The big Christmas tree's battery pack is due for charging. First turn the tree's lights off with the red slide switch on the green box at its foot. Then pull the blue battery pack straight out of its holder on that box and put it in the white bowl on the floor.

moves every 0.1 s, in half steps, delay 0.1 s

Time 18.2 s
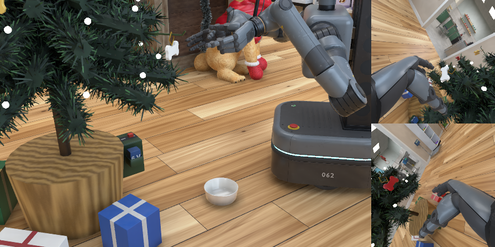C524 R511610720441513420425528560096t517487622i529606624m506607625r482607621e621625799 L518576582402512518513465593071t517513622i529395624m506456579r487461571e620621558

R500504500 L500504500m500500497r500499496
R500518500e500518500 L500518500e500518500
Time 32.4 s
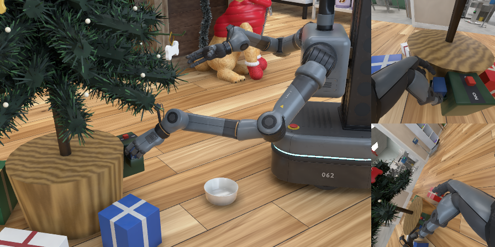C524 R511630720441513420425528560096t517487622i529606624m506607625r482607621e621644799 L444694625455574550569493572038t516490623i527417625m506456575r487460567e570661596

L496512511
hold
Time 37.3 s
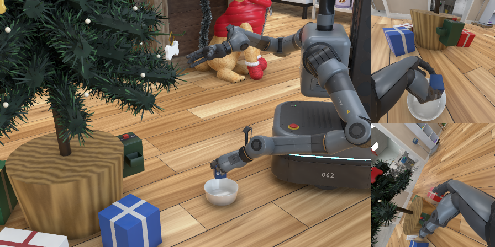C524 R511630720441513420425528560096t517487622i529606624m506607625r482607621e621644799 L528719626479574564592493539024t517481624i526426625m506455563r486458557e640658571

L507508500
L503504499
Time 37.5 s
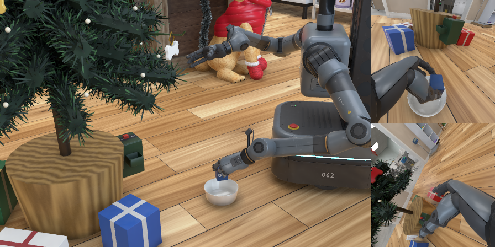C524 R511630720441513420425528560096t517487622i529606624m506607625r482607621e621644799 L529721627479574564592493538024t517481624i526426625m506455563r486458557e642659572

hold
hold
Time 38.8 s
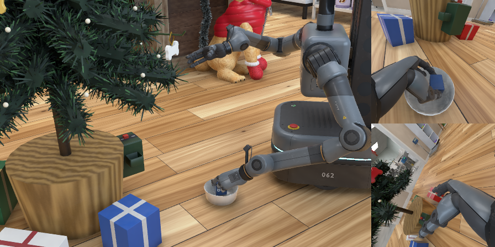C524 R511630720441513420425528560096t517487622i529606624m506607625r482607621e621644799 L528738626479574564592493538024t517481624i526426625m506455563r486458557e639667579

L501508498
hold
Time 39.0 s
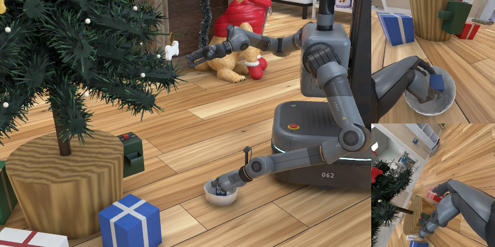C524 R511630720441513420425528560096t517487622i529606624m506607625r482607621e621644799 L528740626479574564592493538024t517481624i526426625m506455563r486458557e639668580

hold
Lt505468490i497533488
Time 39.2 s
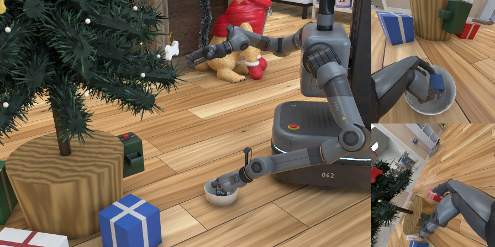C524 R511630720441513420425528560096t517487622i529606624m506607625r482607621e621644799 L528740626479574564592493538024t517481624i526426625m506455563r486458557e639668580

Lt502489498i499512498
Lt500501500i500499500
Li500499500
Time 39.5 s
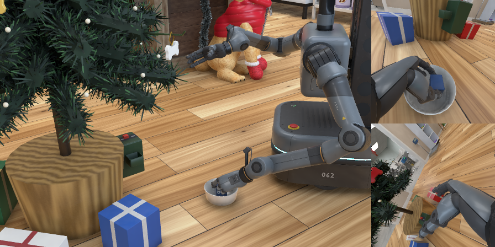C524 R511630720441513420425528560096t517487622i529606624m506607625r482607621e621644799 L528740626479574564592493538025t517482624i526426625m506455563r486458557e639668580

Lt500501500i500498500
Lt500501500i500498500
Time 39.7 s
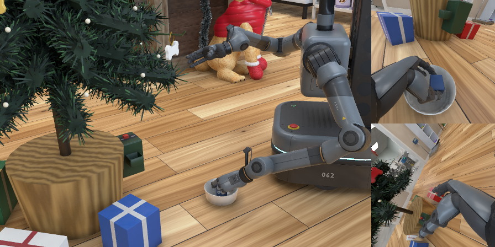C524 R511630720441513420425528560096t517487622i529606624m506607625r482607621e621644799 L528740626479574564592493538028t517484624i526425625m506455563r486458557e639668580

Lt501505500i501495500m500500502r500501502
Lt501509499i501491500m500501505r500501505
Lt500507500i500493500m500502507r500501505
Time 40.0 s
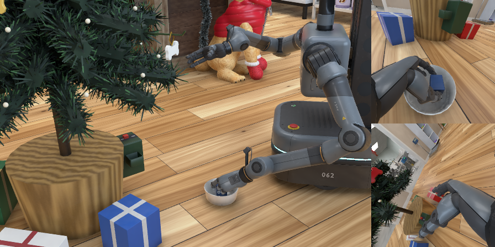C524 R511630720441513420425528560096t517487622i529606624m506607625r482607621e621644799 L528740626479574564592493538029t517485624i526423625m506455563r486458557e639668580

Lt499502500i500498500m500501508r500501506
L500498500m500500506r500501505
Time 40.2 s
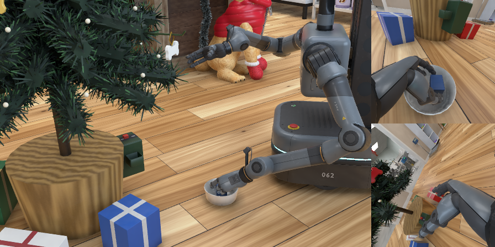C524 R511630720441513420425528560096t517487622i529606624m506607625r482607621e621644799 L528740626479574564592493538039t517491623i527416625m506456568r487459561e639668580

L500484500i500502500m500499504r500501504
L502468497t500499500r500500503
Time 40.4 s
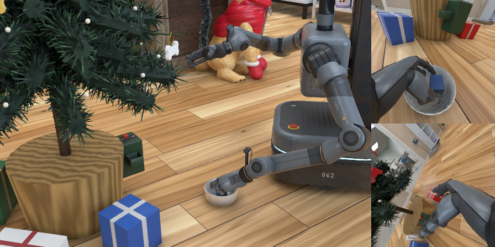C524 R511630720441513420425528560096t517487622i529606624m506607625r482607621e621644799 L528740626479574564592493538038t517491624i527417625m506457572r487459564e639668580

L502454492t500499500m500500501
L503442488r500500501
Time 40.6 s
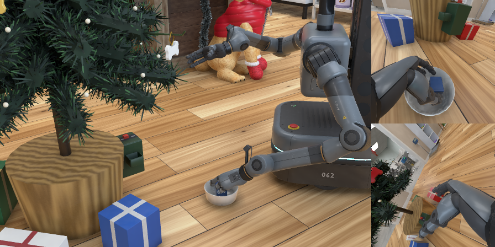C524 R511630720441513420425528560096t517487622i529606624m506607625r482607621e621644799 L528736625479574564592493538037t517490624i527418625m506456574r487460566e640666578

L507428479e505444452
L511420469e506430446
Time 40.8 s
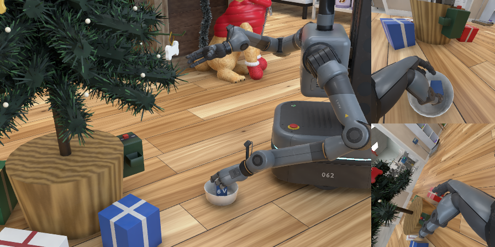C524 R511630720441513420425528560096t517487622i529606624m506607625r482607621e621644799 L528730624479574564592493538037t517490624i527418625m506456574r487460567e641662575

L511418469e507426451
L510424471e507430460
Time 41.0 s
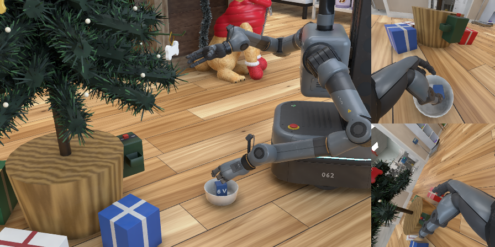C524 R511630720441513420425528560096t517487622i529606624m506607625r482607621e621644799 L529722620479574563592493539037t517490624i527418625m506456575r487460567e641655569

L507440479e505442471
L505458484e503460483
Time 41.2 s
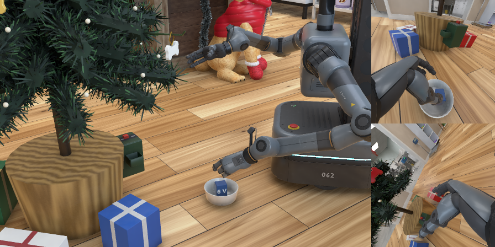C524 R511630720441513420425528560096t517487622i529606624m506607625r482607621e621644799 L530715618479574564592493539036t517490624i527418625m506456575r487460567e642647565

L502478492e502478492
Le499494497
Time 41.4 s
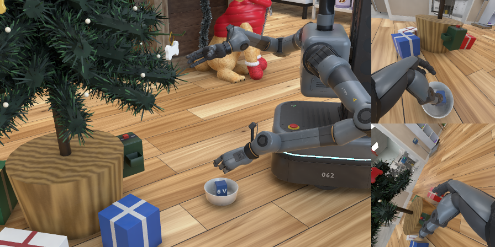C524 R511630720441513420425528560096t517487622i529606624m506607625r482607621e621644799 L531708615479574564592493538036t517490624i527418625m506456575r487460567e643642562

hold
hold
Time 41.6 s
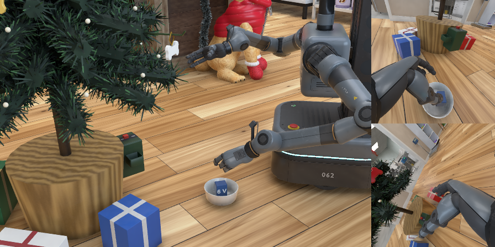C524 R511630720441513420425528560096t517487622i529606624m506607625r482607621e621644799 L531707615479574564592493538036t517490624i527418625m506456575r487460567e643641562

hold
hold
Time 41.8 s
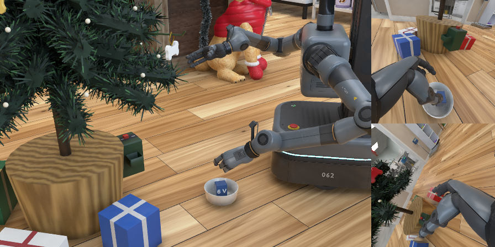C524 R511630720441513420425528560096t517487622i529606624m506607625r482607621e621644799 L531707615479574564592493538036t517490624i527418625m506456575r487460567e643641562

hold
hold
